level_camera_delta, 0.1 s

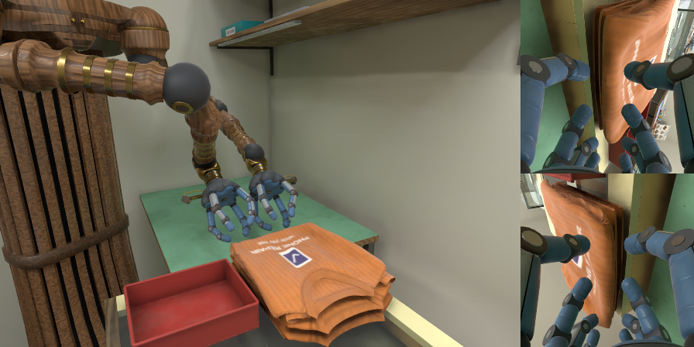R -78 420 878, 42 56 -72, 45 56 70, 62, tips 0 -40 179, 40 0 179, 0 41 179, -42 0 179. L 48 422 943, 29 56 -78, 83 -56 -9, 62, tips 0 40 179, 40 0 179, 0 -42 179, -40 0 179. Base. Camera 1377, -1 28 96, 100 3 0

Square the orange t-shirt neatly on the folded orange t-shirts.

R503508490498500499494t500502500i497500499m500497499r503500499 L502507491498500499494t500498500i498500499m500502500r503500500 B500500500
